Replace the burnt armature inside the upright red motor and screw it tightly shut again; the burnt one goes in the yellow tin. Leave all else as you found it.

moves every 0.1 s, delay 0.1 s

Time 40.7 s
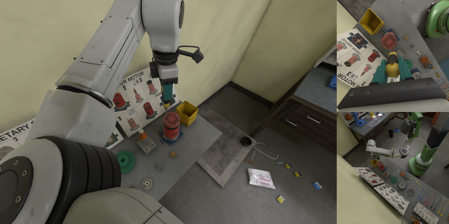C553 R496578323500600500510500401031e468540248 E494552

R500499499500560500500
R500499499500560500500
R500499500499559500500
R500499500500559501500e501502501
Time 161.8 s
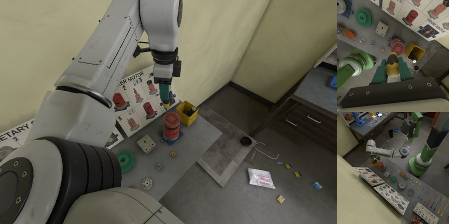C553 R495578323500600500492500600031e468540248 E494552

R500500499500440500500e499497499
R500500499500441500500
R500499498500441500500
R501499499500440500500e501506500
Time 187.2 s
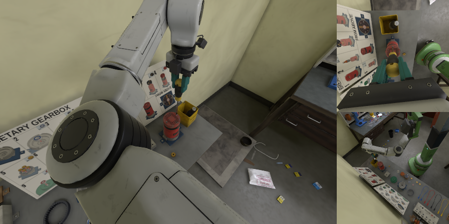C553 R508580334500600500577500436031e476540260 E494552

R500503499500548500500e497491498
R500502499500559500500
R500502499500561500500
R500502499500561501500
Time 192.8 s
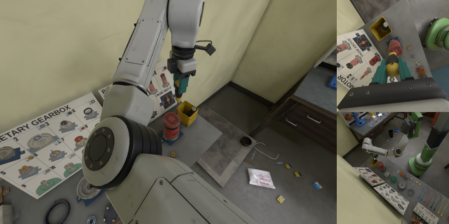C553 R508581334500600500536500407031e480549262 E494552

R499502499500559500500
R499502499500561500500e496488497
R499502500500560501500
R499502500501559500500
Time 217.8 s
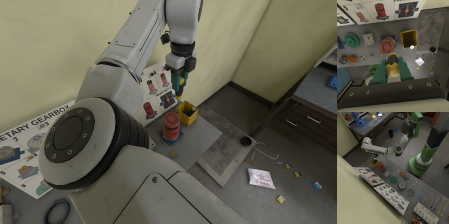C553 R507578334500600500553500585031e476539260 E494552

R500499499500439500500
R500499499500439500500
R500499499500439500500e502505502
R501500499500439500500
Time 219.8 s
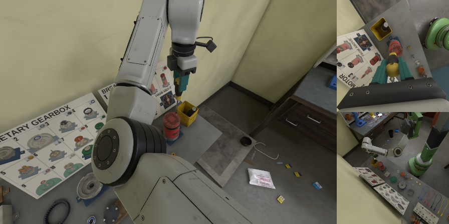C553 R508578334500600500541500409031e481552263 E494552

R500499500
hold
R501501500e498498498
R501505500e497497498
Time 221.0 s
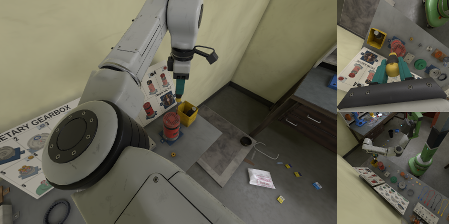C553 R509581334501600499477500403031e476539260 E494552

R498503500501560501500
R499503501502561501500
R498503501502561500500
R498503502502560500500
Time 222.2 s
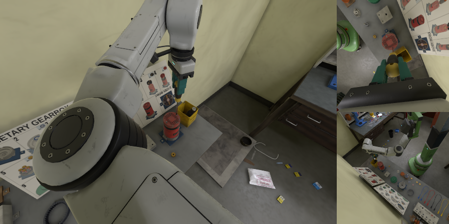C553 R507582334499600500481500598031e475538260 E494552

R502503501500562499500
R502503500499563499500
R502503500499564499500
R502503499499564499500
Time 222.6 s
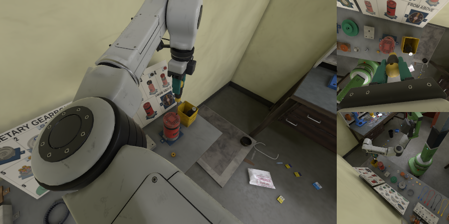C553 R507582335499600501563500577031e475538260 E494552

R502503499499559499500
R502503498499538500500
hold
hold
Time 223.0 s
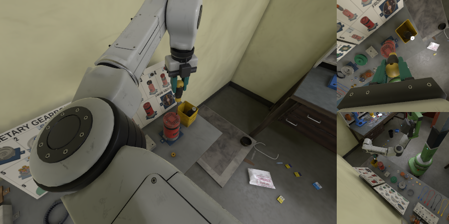C553 R508582335500600501596500526031e475538259 E494552

R501503499498506500500
R501503499498519500500
R501503499499530500500e502506502
R501503498499525500500
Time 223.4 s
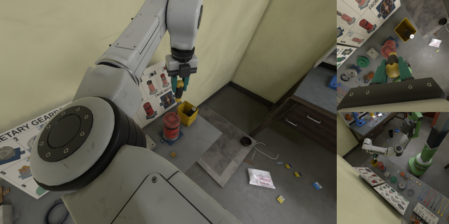C553 R508582335500600501599500511031e475538260 E494552

hold
hold
hold
R500495499
R500489498499501500500e502499503
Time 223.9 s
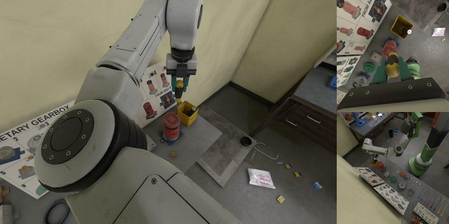C553 R508582334500600501600500498031e475539259 E494552

R498487492499487500500
R497487485499470500500e493497491
R494496481499455500500e490501486
R493502480499448500500e488503482
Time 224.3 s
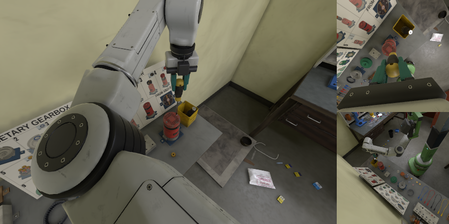C553 R507578331500600500597500526031e473539256 E494552

R493501478500444500500e488505481
R493501477500443500500e488501481
R493501477500443500500e489503481
R493500478499444500500e489499481
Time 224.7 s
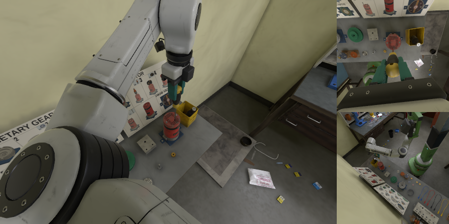C553 R504579321500600501547500588031e468541248 E494552

R493501478499444500500e490501481
R493501478500443500500e490501480
R493501477500443500500e490502478
R493501477500443499500e491500479
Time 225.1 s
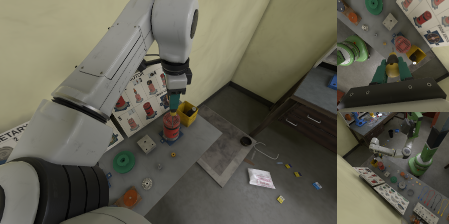C553 R500579312500600501467499594031e464541239 E494552

R493502478500444499500e491499478
R493504478500444500500e493505479
R493505477499443500500e493502478
R493505478499443500500e493503477
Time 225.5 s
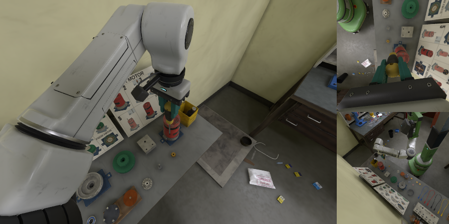C553 R498581304500600501413499549031e461542232 E494552

R492505478500443500500e493499476
R493506478500443500500e494502476
R493505477500444499500e495499476
R493505478500444499500e496502476
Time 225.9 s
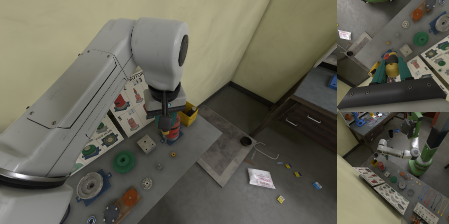C553 R494583294499600500405500469031e458542222 E494552

R493505477500443500500e496498475
R493506478500444500500e497497476
R494505480500450500500e497497476
R495504484500459500500e498492482
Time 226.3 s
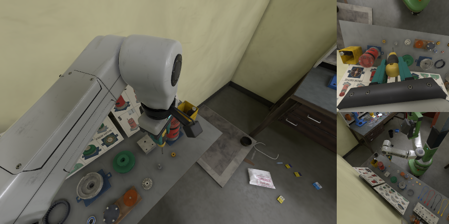C553 R491586285500600500458500409031e456542212 E494552

R497502490500475500500e499492490
Re499495495
hold
hold
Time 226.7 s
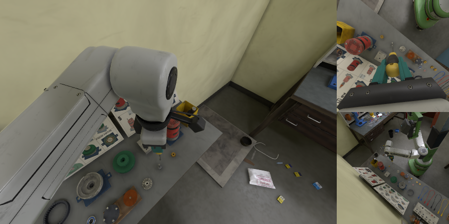C553 R490587280500600500496500400031e456539206 E494552

hold
Re502511503
Re503522502
Re504525503
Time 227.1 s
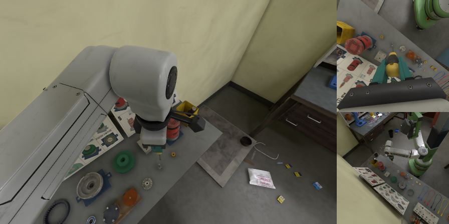C553 R490587280500600500496500400031e456543206 E494552

hold
hold
hold
B500501502
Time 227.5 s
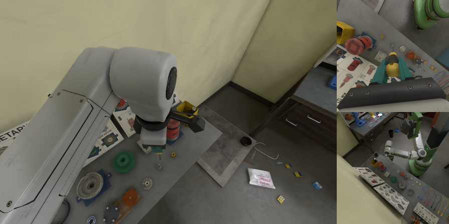C553 R490587280500600500496500400031e457547207 E494552

B499503509
B498507519
B497512530
B496517541
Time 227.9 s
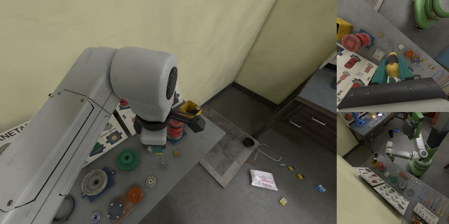C553 R490587280500600500496500400031e456547207 E494552

B495520551
B493523560
B492526567
B492528572
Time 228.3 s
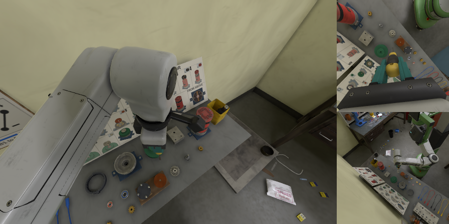C553 R490587280500600500496500400031e456547207 E494552

B492529575
B491530577
B491530577
B491529575
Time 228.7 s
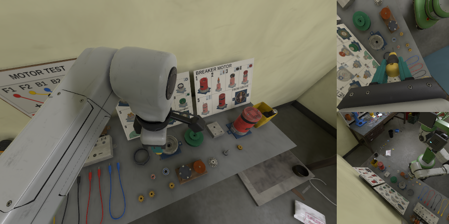C553 R490587280500600500496500400031e457547207 E494552

B492527571
B493525565
B494523557
B495519549
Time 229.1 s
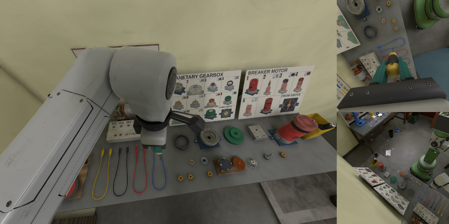C553 R490587280500600500496500400031e457547207 E494552

B496515539
B497511528
B498507516
hold
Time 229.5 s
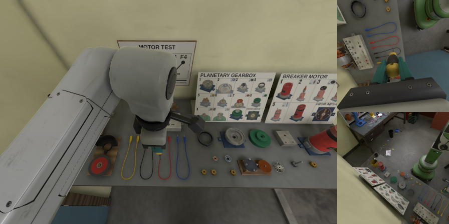C553 R490587280500600500496500400031e457547207 E494552

hold
hold
hold
R506513500500500495505e500500496 B500500500
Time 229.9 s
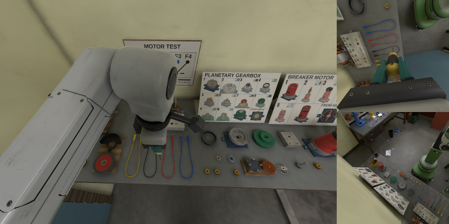C553 R490587280500600500496500400031e457547207 E494552

R513528501500500489500e502510493
R517540501499500485500e506529491
R520546501499500483500e511543491
R521549500499501481500e515547490
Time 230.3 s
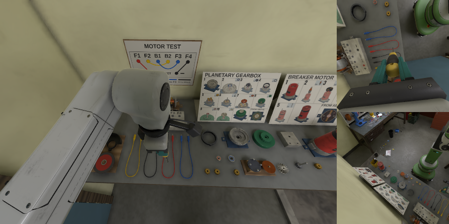C553 R494597281513599500496500400031e458552205 E494552

R521547500500501482500e517544491
R518541501500500485500e516537493
R512535501500500489500e514528496
R504529500
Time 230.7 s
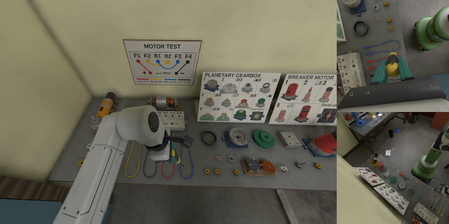C553 R503617281537593498495500400031e464570201 E494552

R496524500500500500500
R483522500500500505500
R472522501500500509500
R468528501500500512500e501503499
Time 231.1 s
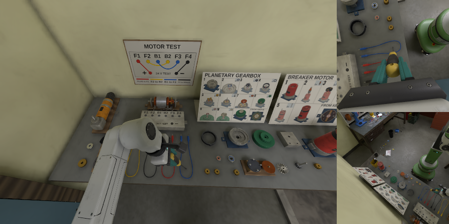C553 R499629281539592499495500400031e467575200 E494552

R470532501500500513500e502504500
R472535501500500513500e502503501
R473534501500500513500e501501502
R477535501501500513500e502503503
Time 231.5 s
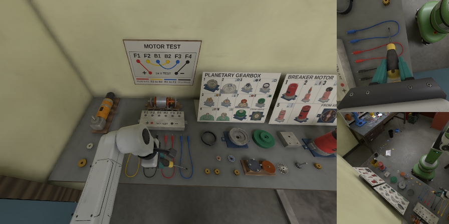C553 R488640282526597499495500400031e468577200 E494552

R482532501501500512500
R487528500501500511500
R490524500500500509500
R492519500500500507500
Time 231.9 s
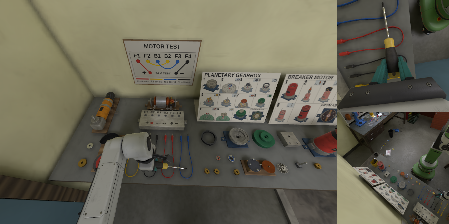C553 R480654282510600500495500400031e469580202 E494552

R494516501500500507500
R496515500500500507500
R497514500501500505518
R498509500
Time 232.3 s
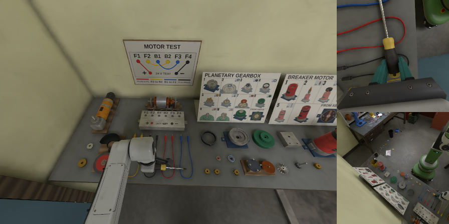C553 R478661282502600500495500400032e471581203 E494552

hold
hold
hold
hold
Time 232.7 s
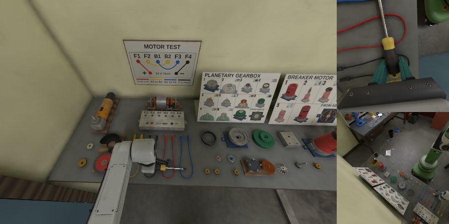C553 R477663282500600500495500400038e471582202 E494552

hold
hold
hold
hold
R500485500e494491500
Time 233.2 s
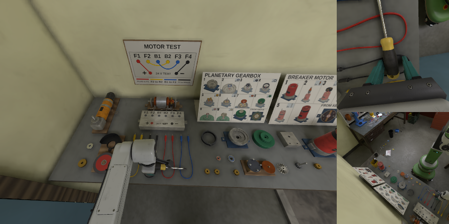C553 R477663282500600500495500400050e471582203 E494552

R500470500
R500456499
R500449497499500500520
R499445492e486474491
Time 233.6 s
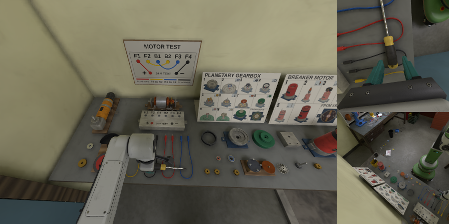C553 R477646282500600500495500400050e467575201 E494552

R500446487e487474487
R500448481e489475481
R500451477e491475478
R499458478
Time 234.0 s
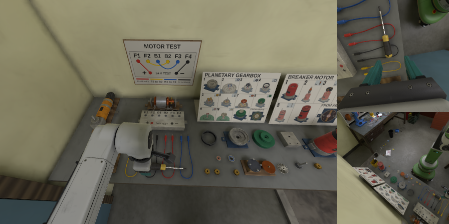C553 R477627276500600500495500400065e463566196 E494552

R499468482
R500482490
hold
hold
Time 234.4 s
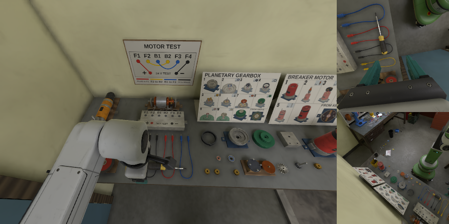C553 R477615270500600500495500400070e461559189 E494552

hold
hold
hold
hold
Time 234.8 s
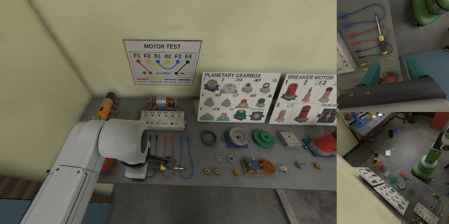C553 R477615270500600500495500400070e461559189 E494552

hold
hold
R500500500
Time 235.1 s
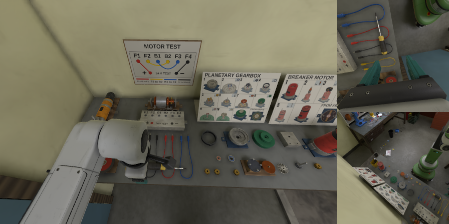C553 R477615270500600500495500400070e461559189 E494552

done
